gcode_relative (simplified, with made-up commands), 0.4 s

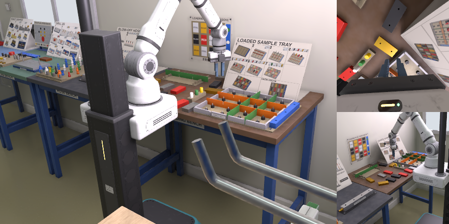R 564 -91 113, 0 -1 -100, 74 -68 0, 20. Base. Camera -989 -978 673, 71 58 -40, 61 -79 -6

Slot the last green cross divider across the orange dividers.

G91 G1 X38.7 Y64.3 Z0.1 A-0.2 B-0.1 C15.6 S20.3
